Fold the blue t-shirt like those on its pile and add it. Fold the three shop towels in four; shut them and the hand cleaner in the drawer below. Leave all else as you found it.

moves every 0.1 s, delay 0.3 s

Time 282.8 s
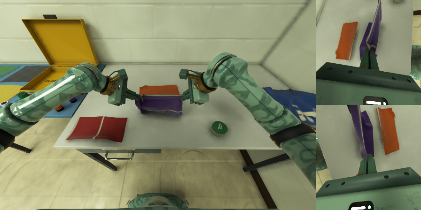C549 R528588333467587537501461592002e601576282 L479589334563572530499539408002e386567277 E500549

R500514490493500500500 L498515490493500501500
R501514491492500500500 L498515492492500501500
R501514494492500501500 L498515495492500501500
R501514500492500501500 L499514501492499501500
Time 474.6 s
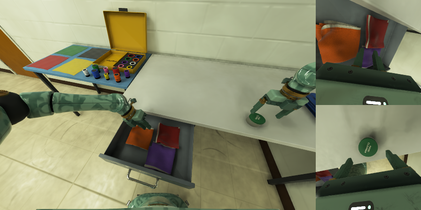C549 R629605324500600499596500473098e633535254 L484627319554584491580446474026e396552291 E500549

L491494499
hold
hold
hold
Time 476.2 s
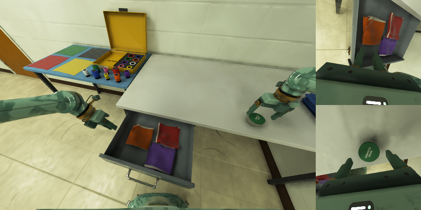C548 R630612327500600500596500473098e632537258 L442618312546589500584456469026e369543262 E500549

R500513499e499501502 L459505479503499505500
R500513500e499504502 L460505479503499505500
R500514499e498503504 L460504479503500505500
R500512500e498502504 L462504481504500504500
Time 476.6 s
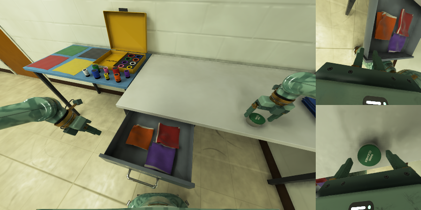C548 R630617327500600500596500473098e631537259 L424618305541591506587463468026e363543246 E500549

R500510500 L468504484503499503500
R500508500 L477503488502499503500
L488500494
L496500497
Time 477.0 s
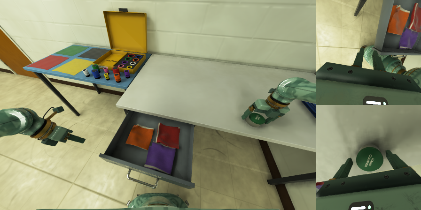C548 R630622327500600500596500473098e631538261 L409620297536593511589469467026e361542230 E500549

R500500499
hold
hold
hold
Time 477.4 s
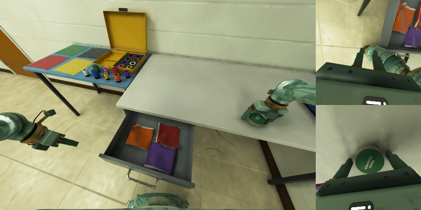C548 R630623327500600500596500473098e630539261 L406620295534593512590471467026e361542226 E500549

R500499500500500500492
hold
R500499500500500500492
hold
R500500500500500500492
hold
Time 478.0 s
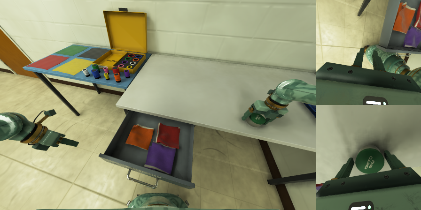C548 R630623327500600500596500473085e630539261 L406620295534593512590471467026e361542227 E500549

R500500500500500500492
hold
R500499499500500500492
hold
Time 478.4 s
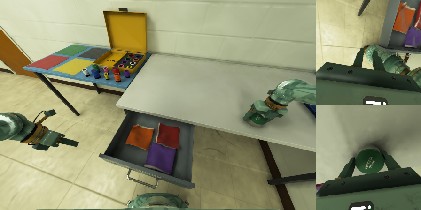C548 R630623327500600500596500473069e630539261 L406620295534593512590471467026e361542227 E500549

hold
hold
R500499500500500500492
hold
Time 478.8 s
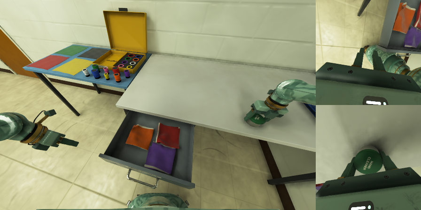C548 R630623327500600499596500473066e630539261 L406620295534593512590471467026e361542227 E500549

hold
R498490499
R494481498501499500500
R487475497
R478475495
R467483494500499500500
R458492493
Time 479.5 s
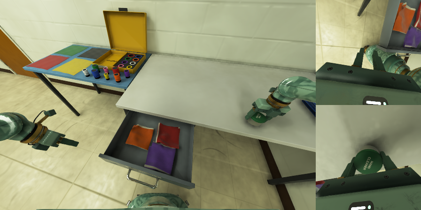C548 R627617327500600501596500473066e631537259 L406620295534593512590471467026e361542227 E500549

R454497492499498501500
R454497492
R454498491500498501500e495494510
R454498492
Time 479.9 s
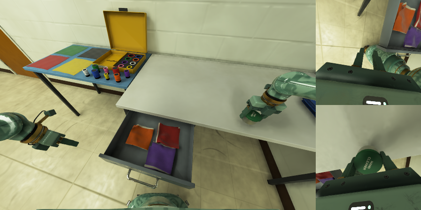C548 R611613324501600500597499475066e632535258 L406620295534593512590471467026e361542227 E500549

R454498491500498500500
R454498492
R455499492500498501500
R454500491
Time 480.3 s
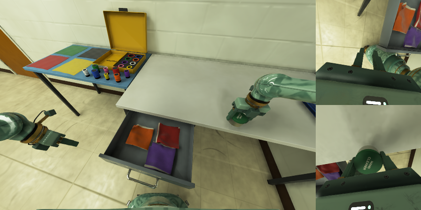C548 R592612321501600501597499477066e629533263 L406620295534593512590471467026e361542227 E500549

R455501491500498501500
R455502491e481493525
R455502491500498500500
R455501491
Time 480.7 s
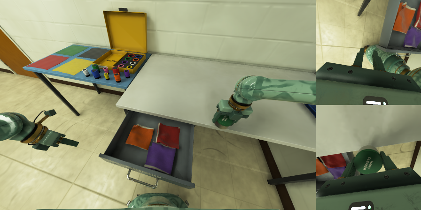C548 R573612317500600501598500480066e624531272 L406620295534593512590471467026e361542227 E500549

R455501491500498501500
R454501491
R455501491500498500500
R455501491500498500500
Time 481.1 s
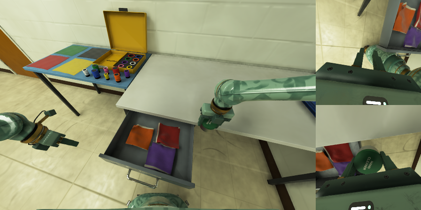C548 R555613314500600501598500482066e613529283 L406621295534593512590471467026e361542227 E500549

R455501491
R455501491500499501500
R455501491500498501500
R455501491
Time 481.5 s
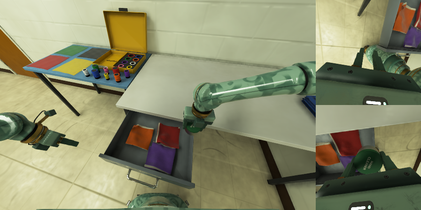C548 R536614310501600500599499484066e599528294 L406621295534593512590471467026e361542227 E500549

R455501491500498500500
R454501491
R455502491501498501500
R456504490501498501500
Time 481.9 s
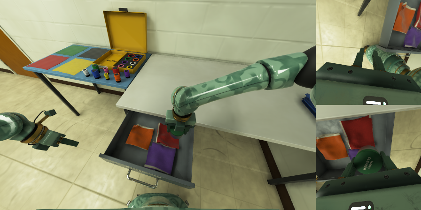C548 R517615306501600500599499486066e581529301 L406621295534593512590471467026e361542227 E500549

R456507490
R456510490500499500500
R457511490500498501500
R458510490
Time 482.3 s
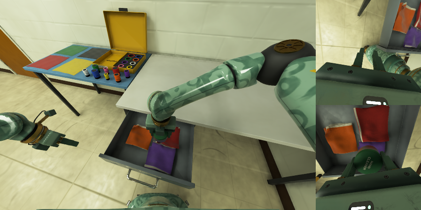C548 R498617303501600500599499488066e563531305 L406621295534593512590471467026e361542227 E500549

R458510491501499501500
R457511491501498500500
R457511491
R458510490500499501500
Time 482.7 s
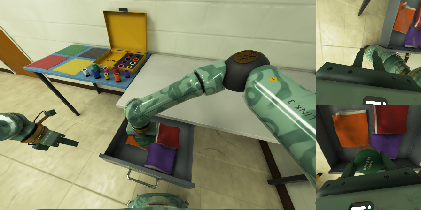C548 R480622299500600500600500490066e545536303 L406621295534593512590471467026e361542227 E500549

R466508492500499501500e473520489
R476506495e482521491
R487503498e492514495
hold
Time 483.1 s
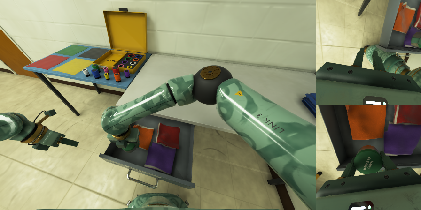C548 R463626295501600500600499492066e529543299 L406621295534593512590471467026e361542227 E500549

hold
hold
hold
hold
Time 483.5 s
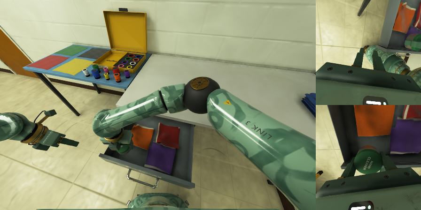C548 R460628294500600500600500492066e527547297 L406621296534593512590471467026e361542227 E500549

R501500500
hold
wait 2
R501506500e502510500
R501514500e503521498
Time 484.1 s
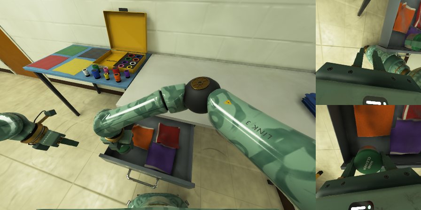C548 R460628294500600500600500492066e527547297 L406621296534593512590471467026e361542227 E500549

R500524499e501526496
R500531498e500530493
R500534499e501534491
R501534499
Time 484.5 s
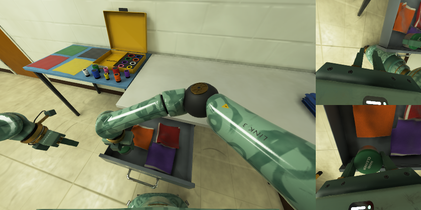C548 R460634294500600500600500492066e528554297 L406621296534593512590471467026e361542227 E500549

R501528499
R500520499e500517493
R499510499e501512495
hold
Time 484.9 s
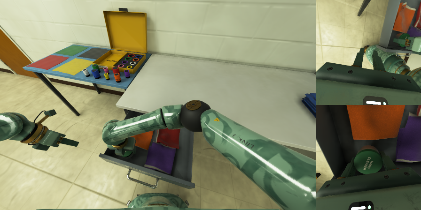C549 R460647294501600500600499492066e527566293 L406621295534593512590471467026e361542227 E500549

hold
R501499500
hold
R500500500
R500501500
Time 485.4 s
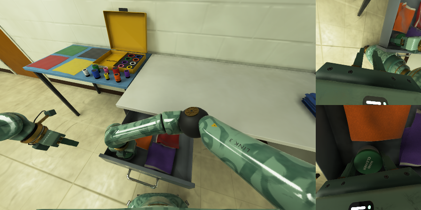C548 R460650294500600500600500492066e527569291 L406621296534593512590471467026e361542227 E500549

R500503499
R500504499
R500505499500500501500
R500505500
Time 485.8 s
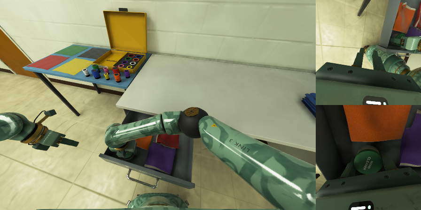C548 R460651294500600500600500492066e527569291 L406621296534593512590471467026e361542227 E500549

R501505500
R500505500
R500505500
R500499500
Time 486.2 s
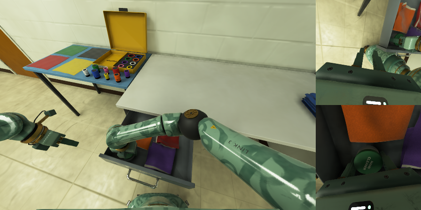C548 R460653294500600500600500492066e527571290 L406621295534593512590471467026e361542227 E500549

hold
hold
hold
R500499499
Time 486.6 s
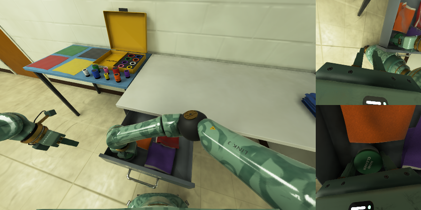C549 R460654294500600500600500492066e527571290 L406621295534593512590471467026e361542227 E500549

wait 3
R500500500500500500525
hold
R500500499
R500500499
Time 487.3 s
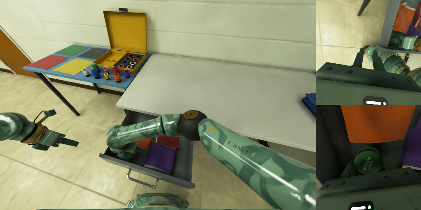C548 R460654294500600500600500492067e527571290 L406621296534593512590471467026e361542227 E500549

hold
hold
R501490500
R501480500
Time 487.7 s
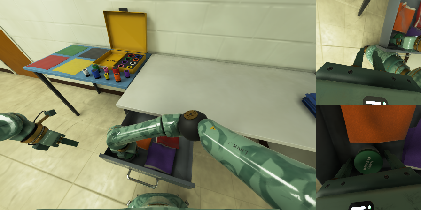C548 R460654294500600500600500492091e527571290 L406621296534593512590471467026e361542227 E500549

R501468501
R503460500
R511460502
R521466503
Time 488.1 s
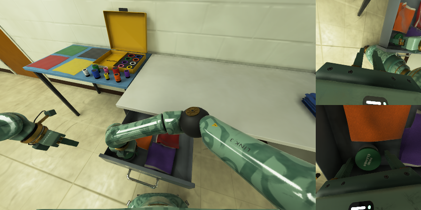C548 R460647294499600500600501492091e529567293 L406621295534593512590471467026e361542227 E500549

R531473505500501499500
R538477505499502499500
R541479505499502499500
R542479506
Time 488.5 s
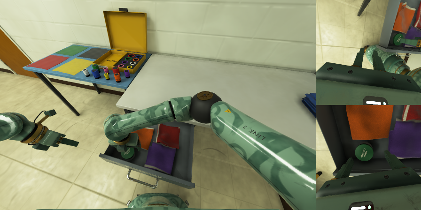C548 R468632295499600501600501492091e538557300 L406621296534593512590471467026e361542227 E500549

R542480506500502499500
R540480505
R533484504499502499500
R525488503
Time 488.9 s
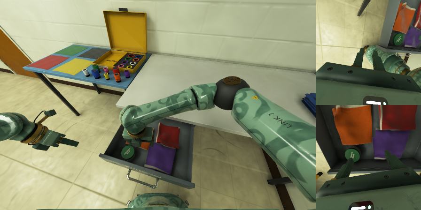C548 R485623298499600501599501490091e554549304 L406621295534593512590471467026e361542227 E500549

R513493501
R505497500
R501500500
R500500500500500500500
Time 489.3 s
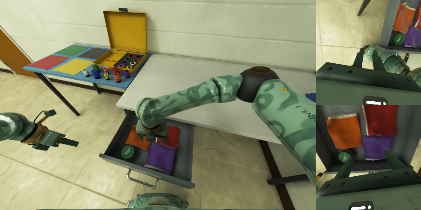C548 R495618299500600500599500488091e564544305 L406621295534593512590471467026e361542227 E500549

R501499500
R509497500 L502502497
R520496500500501500500 L504505495501500500500
R532493499 L507508492502500500500
